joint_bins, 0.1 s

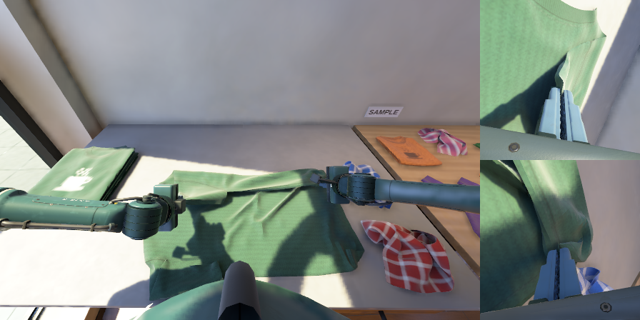R joints 80 59 -113 103 -157 42 -5, 553 -299 840, 70 0 -71, 71 0 70, 2. L joints 79 52 -113 128 15 -72 9, 454 187 874, 72 1 -70, 70 0 72, 3. Torso joints 400. Base. Head 0 41. Camera 113 0 1336, 75 0 -66, 0 -100 0

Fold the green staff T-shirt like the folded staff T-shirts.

127 128 128 129 126 130 129 0 126 131 127 131 125 127 129 0 128 128 128 128 128 128
